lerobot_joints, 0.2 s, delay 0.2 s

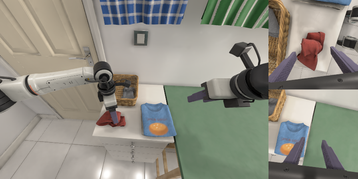R joints 92 72 -73 143 -103 91 70, 401 -255 1042, 50 0 -87, 0 -100 0, 51. L joints 80 31 -87 102 -99 89 -3, 442 109 883, 0 0 -100, -96 -30 0, 103. Torso joints 372. Base. Head 0 45. Camera 152 0 1344, 71 0 -71, 0 -100 0
{"right_j1.pos": 91.5, "right_j2.pos": 71.8, "right_j3.pos": -73.0, "right_j4.pos": 142.7, "right_j5.pos": -103.2, "right_j6.pos": 90.5, "right_j7.pos": 69.5, "right_grip.pos": 40, "left_j1.pos": 79.5, "left_j2.pos": 31.4, "left_j3.pos": -86.8, "left_j4.pos": 101.8, "left_j5.pos": -99.4, "left_j6.pos": 89.4, "left_j7.pos": -2.5, "left_grip.pos": 80, "t1.pos": 372.3, "forward.pos": 0.0, "left.pos": 0.0, "turn_left.pos": 0.0, "pan.pos": -0.1, "tilt.pos": 44.9}

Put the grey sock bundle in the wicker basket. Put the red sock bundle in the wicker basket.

{"right_j1.pos": 91.6, "right_j2.pos": 71.8, "right_j3.pos": -73.0, "right_j4.pos": 142.7, "right_j5.pos": -103.2, "right_j6.pos": 90.5, "right_j7.pos": 69.5, "right_grip.pos": 40, "left_j1.pos": 78.2, "left_j2.pos": 33.8, "left_j3.pos": -88.5, "left_j4.pos": 101.1, "left_j5.pos": -100.5, "left_j6.pos": 86.8, "left_j7.pos": -21.1, "left_grip.pos": 95, "t1.pos": 372.3, "forward.pos": -0.2, "left.pos": 0.0, "turn_left.pos": 0.0, "pan.pos": -0.2, "tilt.pos": 44.7}
